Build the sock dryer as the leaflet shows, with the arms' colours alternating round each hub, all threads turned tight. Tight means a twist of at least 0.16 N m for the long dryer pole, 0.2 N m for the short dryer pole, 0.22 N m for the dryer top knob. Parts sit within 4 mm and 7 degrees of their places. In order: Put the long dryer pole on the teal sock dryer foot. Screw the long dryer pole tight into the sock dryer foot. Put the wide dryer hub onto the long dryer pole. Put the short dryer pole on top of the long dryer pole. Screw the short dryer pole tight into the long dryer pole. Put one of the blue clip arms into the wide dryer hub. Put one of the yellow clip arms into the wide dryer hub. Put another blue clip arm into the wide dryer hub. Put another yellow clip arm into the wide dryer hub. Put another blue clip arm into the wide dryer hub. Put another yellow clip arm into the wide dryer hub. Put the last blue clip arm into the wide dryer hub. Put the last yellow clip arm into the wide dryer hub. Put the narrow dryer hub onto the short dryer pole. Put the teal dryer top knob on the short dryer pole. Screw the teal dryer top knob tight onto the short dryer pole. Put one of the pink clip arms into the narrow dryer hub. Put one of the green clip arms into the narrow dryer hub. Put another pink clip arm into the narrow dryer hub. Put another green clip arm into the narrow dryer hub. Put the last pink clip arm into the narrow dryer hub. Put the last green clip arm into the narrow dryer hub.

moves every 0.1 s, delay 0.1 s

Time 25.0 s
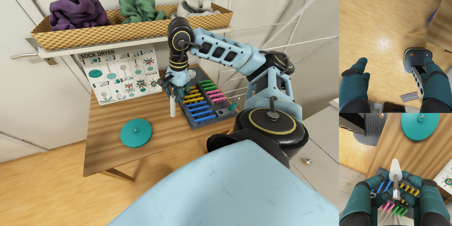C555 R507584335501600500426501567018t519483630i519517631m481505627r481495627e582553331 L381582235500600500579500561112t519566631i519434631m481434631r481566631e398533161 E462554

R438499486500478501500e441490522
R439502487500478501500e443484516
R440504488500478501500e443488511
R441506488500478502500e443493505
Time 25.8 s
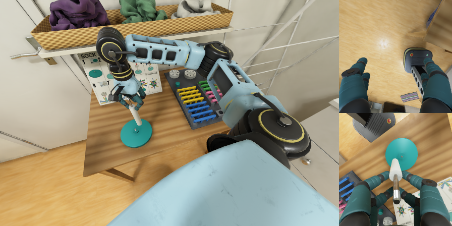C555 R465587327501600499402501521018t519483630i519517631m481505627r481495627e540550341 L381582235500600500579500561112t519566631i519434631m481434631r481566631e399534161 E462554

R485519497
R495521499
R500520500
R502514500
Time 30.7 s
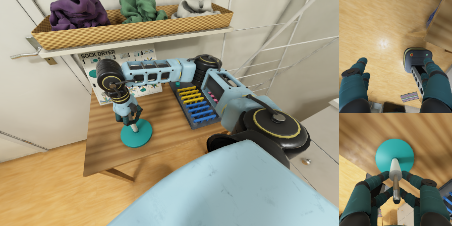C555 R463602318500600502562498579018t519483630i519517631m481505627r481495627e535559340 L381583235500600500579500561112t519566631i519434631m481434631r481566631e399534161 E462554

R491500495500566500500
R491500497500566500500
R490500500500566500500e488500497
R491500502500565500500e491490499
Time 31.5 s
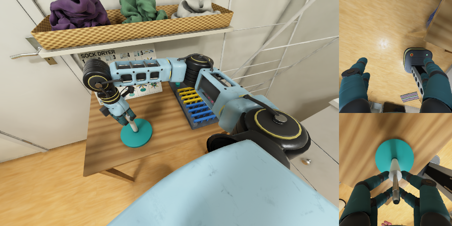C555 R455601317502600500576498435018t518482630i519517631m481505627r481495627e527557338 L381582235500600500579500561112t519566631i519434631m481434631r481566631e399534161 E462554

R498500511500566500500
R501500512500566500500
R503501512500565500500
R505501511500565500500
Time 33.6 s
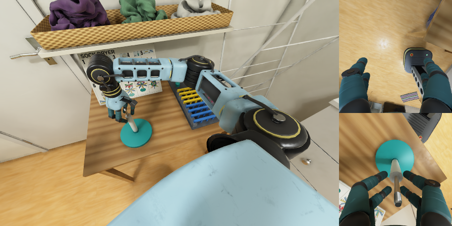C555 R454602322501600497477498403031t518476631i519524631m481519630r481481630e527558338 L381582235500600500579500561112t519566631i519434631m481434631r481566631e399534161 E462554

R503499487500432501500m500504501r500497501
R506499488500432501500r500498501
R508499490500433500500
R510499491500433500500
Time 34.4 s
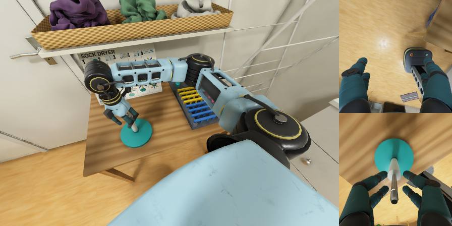C555 R457602316502600501597498476031t518477631i519524631m481523631r481477631e529557338 L381582235500600500579500561112t519566631i519434631m481434631r481566631e399534161 E462554

R513499503499433501500
R512500505499433500500
R511500507500432500500
R509500509500432500500
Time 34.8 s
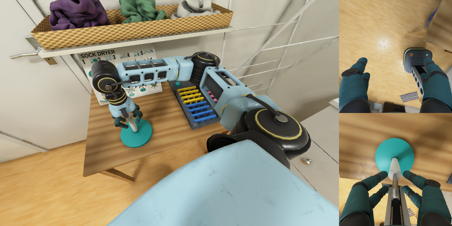C555 R462602316501600501583499555031t518477631i519524631m481523631r481477631e533556340 L381582235500600500579500561112t519566631i519434631m481434631r481566631e399534161 E462554

R506500510500432501500
R504499511500433501500
R502499512500433501500
R500500512500433500500
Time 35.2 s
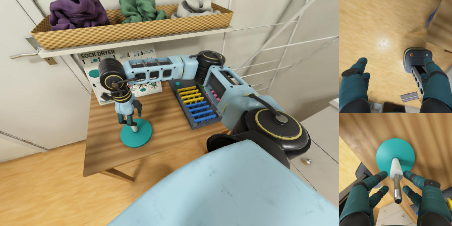C555 R464602320499600502515499599031t518477631i519524631m481523631r481477631e537556340 L381582235500600500579500561112t519566631i519434631m481434631r481566631e399534161 E462554

R497500511500433500500
R495500509500433500500
R493499508500432501500
R491499506500432501500
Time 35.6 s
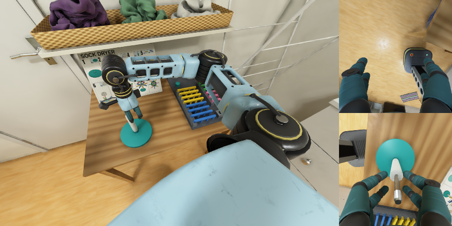C555 R463602324498600500437499578031t518477631i519524631m481523631r481477631e538555340 L381582235500600500579500561112t519566631i519434631m481434631r481566631e399534161 E462554

R491499504500436501500
R494500502501456500500
R498500501501478500500
hold
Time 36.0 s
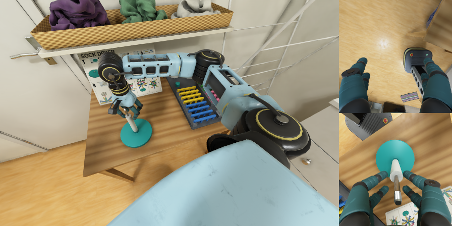C555 R459602326498600498401498514031t518477631i519524631m481523631r481477631e536555340 L381582235500600500579500561112t519566631i519434631m481434631r481566631e399534161 E462554

hold
hold
R501499500t500505500i500495500m500495500r500505500
R501499500500502500500
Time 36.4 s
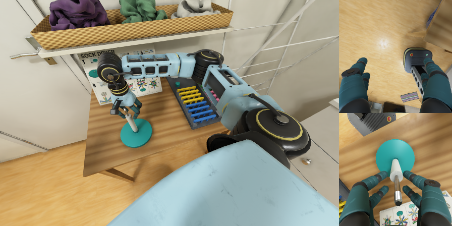C555 R459602326498600499400498508031t518477631i519523631m481523631r481477631e535555340 L381582235500600500579500561112t519566631i519434631m481434631r481566631e399534161 E462554

R501499500500505500500t500505500i500495500m500495500r500505500
R502499499500508500500t500505500i500500499m500495500r500505500
R503499499500512500500t500501500i500501500m500495500r500505500
R504500499500517501500t500511496i500482494m500485494r500516494
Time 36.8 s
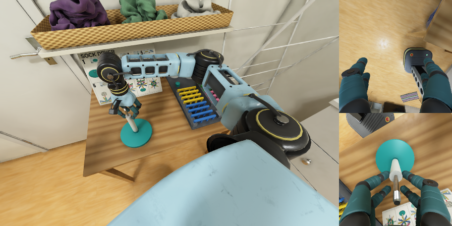C555 R459601326498600499401498515023t518482632i519521631m481517631r481483631e535555340 L381582235500600500579500561112t519566631i519434631m481434631r481566631e399534161 E462554

R505500499500525501500t500521489i500467484m500472484r500528484
R506500497500534500500t500524487i500464479m500470481r500530480e505498501
R507499495499548500500t501521490i500468483m500482489r500518488
R508499493499560500500t501519491i500470484m500484490r500516490
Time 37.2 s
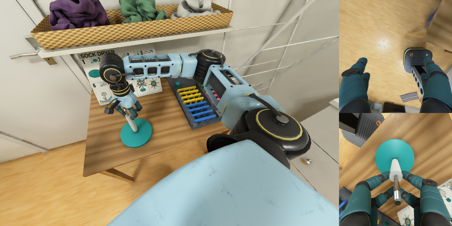C555 R461602325498600500411498546018t518484630i519518630m481505626r481495626e536555340 L381582235500600500579500561112t519566631i519434631m481434631r481566631e399534161 E462554

R508499491500568500500t501517493i500473487m500487493r500513493
R506499490500570499500t500519492i500471486m500485491r500515491
R503499489500571499500
R501499489500571500500
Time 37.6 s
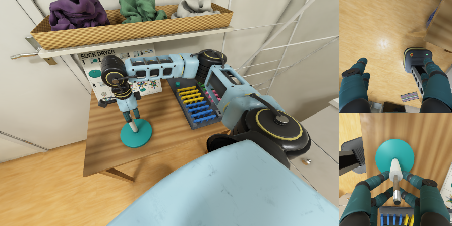C555 R463602322499600501473498596018t518483630i519518630m481506626r481495626e538555340 L381582235500600500579500561112t519566631i519434631m481434631r481566631e399534161 E462554

R499499489500571500500t500518492i500472486m500485492r500515491
R497499490500571500500
R494499491500571500500
R493499493500571501500i500473487m500486492r500514492
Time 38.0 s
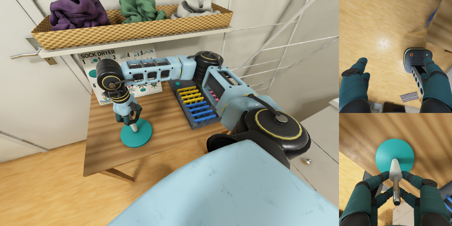C555 R462602318501600502565498576018t518483630i519518630m481506627r481495626e534556340 L381582235500600500579500561112t519566631i519434631m481434631r481566631e399534161 E462554

R491499495500571501500
R491499498500571500500e487499497
R490499500500571500500
R490499502500571500500
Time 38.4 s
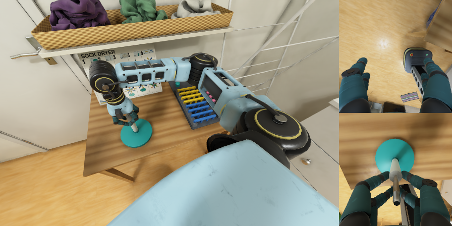C555 R459602317502600501599498510018t518483630i519518630m481506626r481495627e531557339 L381582235500600500579500561112t519566631i519434631m481434631r481566631e399534161 E462554

R491499505500571500500
R493499507500571500500
R494499509500571500500
R496499510500571499500
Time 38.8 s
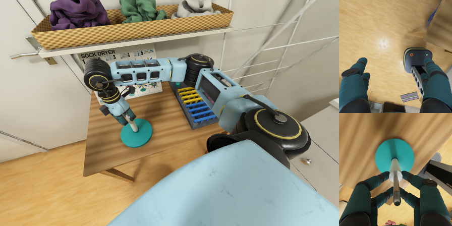C555 R455602318502600498564498423018t518483630i519518630m481506626r481495627e528557338 L381582235500600500579500561112t519566631i519434631m481434631r481566631e399534161 E462554

R499499511500571499500
R501499511500571499500
R504499511500571500500
R506499511500571500500
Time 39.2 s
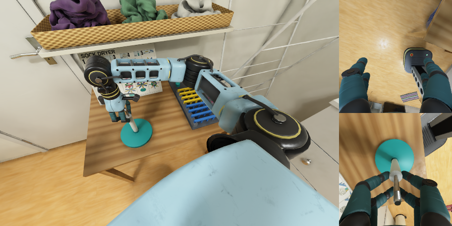C555 R454602321501600497493497400018t518483630i519518630m481506626r481495627e528558338 L382582235500600500579500561112t519566631i519434631m481434631r481566631e399534161 E462554

R508499509500571500500
R509499508500567499500
R508499504500547499500
hold
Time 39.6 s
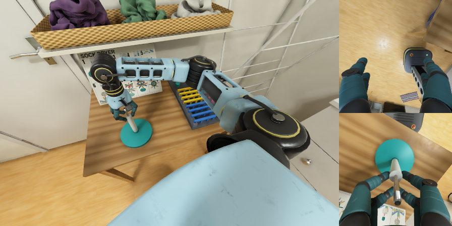C555 R456602325499600498421498439018t518483630i519518631m481506626r481495627e531559338 L381582235500600500579500561112t519566631i519434631m481434631r481566631e399534161 E462554

R503499500
hold
hold
R501499499500497500500t500509497i500486495m500493497r500507497
R501499498500493500500t500499500i500499500m500501500r500501500
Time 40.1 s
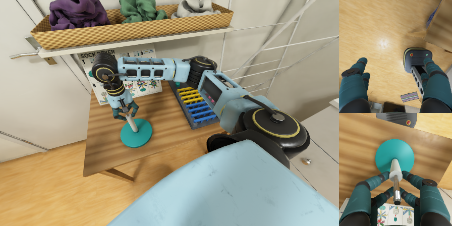C555 R456602325499600498414498449018t518483630i519518631m481506626r481495627e531560338 L381582235500600500579500561112t519566631i519434631m481434631r481566631e399534161 E462554

R500499497500483500500t500498500i500502500m500502500r500498500
R498499496500472500500t500496500i500504500m500504500r500496500
R497499494500456500500t500495500i500505500m500509501r500490501
R496500493500444500500t501495500i500505500m500511503r500488503
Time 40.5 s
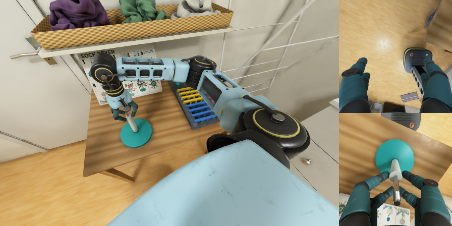C555 R455602325499600498424498435024t518480631i519521631m481508627r481493627e530560338 L381582235500600500579500561112t519566631i519434631m481434631r481566631e399534161 E462554

R497500491500436500500t501498500i500501500m500511503r500488503
R499500490500434501500m500508502
R501499489500433501500i500499500r500494501
R503499489500433501500m500503501r500497501
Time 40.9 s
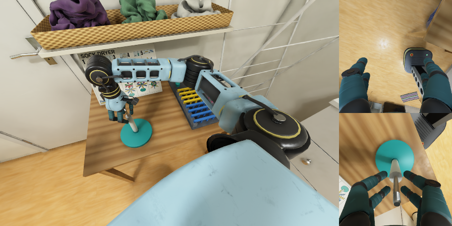C555 R454602321501600498498498400031t519476631i519524631m481521630r481479630e528558338 L381582235500600500579500561112t519566631i519434631m481434631r481566631e399534161 E462554

R505499490500432500500m500502501r500498501
R507499490500432500500
R509500492500433500500
R510500494500433500500
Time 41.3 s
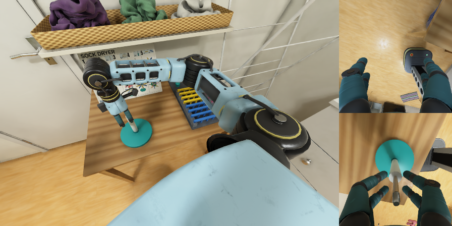C555 R455602318502600499565498424031t519476631i519523631m481523631r481477631e527557338 L381582235500600500579500561112t519566631i519434631m481434631r481566631e399534161 E462554

R511499496500433500500
R512499498500433500500
R512499501500433500500
R512500503500433500500
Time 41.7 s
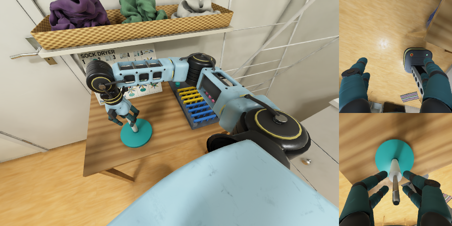C555 R458602316502600501600498497031t519476631i519523631m481523631r481477631e530557339 L381582235500600500579500561112t519566631i519434631m481434631r481566631e399534161 E462554

R511500505500432500500
R510500506500432500500
R508499508499433500500
R506499509499433500500
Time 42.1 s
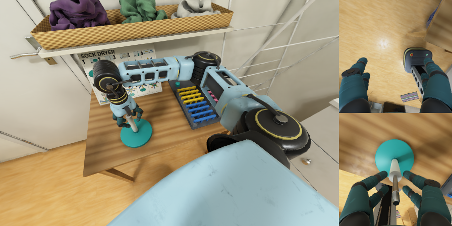C555 R462602318501600502569498572031t519476631i519523631m481523631r481477631e534556340 L381582235500600500579500561112t519566631i519434631m481434631r481566631e399534161 E462554

R504500510500433501500
R502500511500432501500
R500500511500432501500
R498499510500433500500
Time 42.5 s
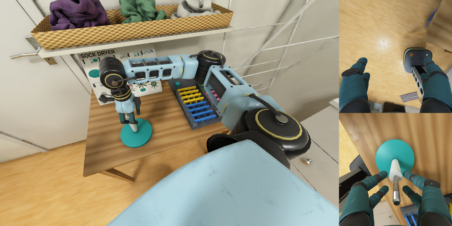C555 R463602321498600501494498600031t519476631i519523631m481523631r481477631e537555340 L381582235500600500579500561112t519566631i519434631m481434631r481566631e399534161 E462554

R496499509500433500500
R494499507500433500500
R492500506500432501500
R492500504500436501500
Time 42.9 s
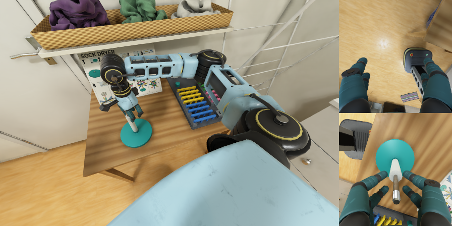C555 R461602325498600500422499563031t519476631i519523631m481523631r481477631e537555340 L381582235500600500579500561112t519566631i519434631m481434631r481566631e399534161 E462554

R494500502500455501500
hold
hold
hold
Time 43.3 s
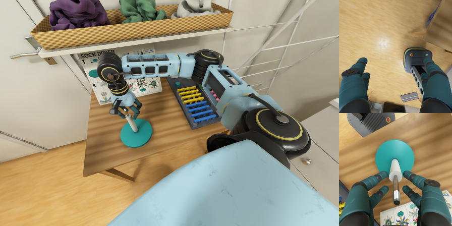C555 R459602326498600498400498508031t519476631i519523631m481523631r481477631e535555340 L381582235500600500579500561112t519566631i519434631m481434631r481566631e399534161 E462554

R502499500
Rt500505500i500495500m500495500r500505500
R502499500500501500500t500509500
R502500500500502500500t500504500i500495500m500495500r500505500
R502500499500504500500t500501500i500498500m500495500r500505500
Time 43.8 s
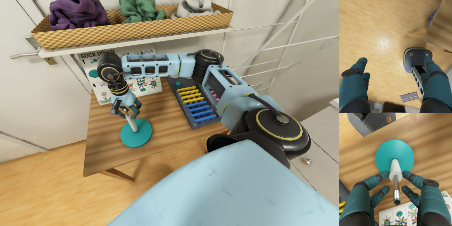C555 R459602326498600498400498508023t519481631i519521631m481520631r481480631e535555340 L381582235500600500579500561112t519566631i519434631m481434631r481566631e399534161 E462554

R502500499501507500500i500499500m500498500r500502500
R503500499501512500500t500512496i500482494m500484494r500516494
R504500499500517500500t500523490i500467483m500470484r500530483
R505500499500526500500t500528485i500460475m500465477r500535476
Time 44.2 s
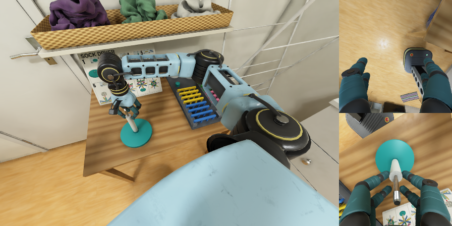C555 R459602326498600499401498516021t519482631i519519631m481514630r481486630e535555340 L381582235500600500579500561112t519566631i519434631m481434631r481566631e399534161 E462554

R507499498500534500500t500524488i500464478m500478485r500523485e505497501
R508499496500546500500t500523489i500465480m500480487r500520487
R508499494500556501500t500522490i500467482m500482489r500519489
R508499492500563501500t500521491i500468483m500483490r500518490
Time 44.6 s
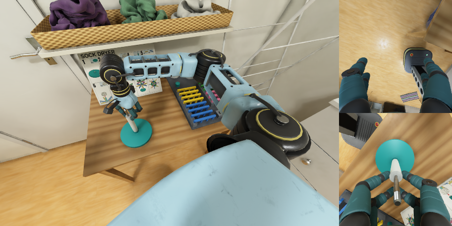C555 R461602325498600500415498552018t519484630i519518631m481505626r481495626e537554340 L381582235500600500579500561112t519566631i519434631m481434631r481566631e399534161 E462554

R507499491500565501500t500520492i500469485m500484491r500517491
R505499490500566500500i500470485r500516491
R503499490500566500500t500519492i500471486m500485492r500515491
R500500490500566500500t500518492i500472486m500486492r500514492
